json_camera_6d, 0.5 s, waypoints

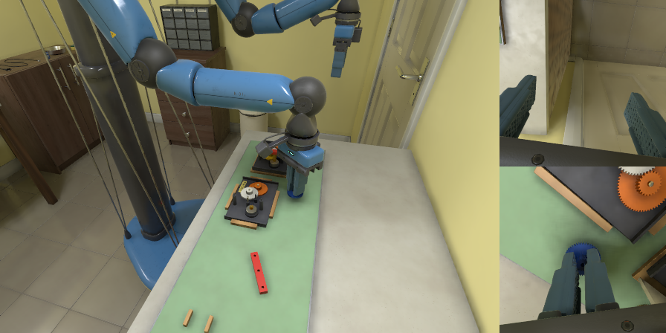R 110 49 625, 2 80 60, -56 -49 67, 12. L 276 -308 819, 2 80 60, 36 -57 74, 94. Base. Camera 1312, -2 -80 -60
{"right": {"position": [0.110, 0.049, 0.625], "rotation": [-0.829, 0.350, -0.435, -0.558, -0.489, 0.670], "gripper": 0.012}, "left": {"position": [0.276, -0.308, 0.819], "rotation": [-0.933, -0.204, 0.295, 0.358, -0.567, 0.742], "gripper": 0.094}, "base": [0.000, 0.000, 0.000]}

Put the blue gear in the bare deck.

{"right": {"position": [0.052, 0.027, 0.592], "rotation": [-0.835, 0.342, -0.432, -0.551, -0.497, 0.671], "gripper": 0.005}, "left": {"position": [0.276, -0.308, 0.819], "rotation": [-0.933, -0.203, 0.295, 0.358, -0.567, 0.742], "gripper": 0.094}, "base": [0.000, 0.000, 0.000]}
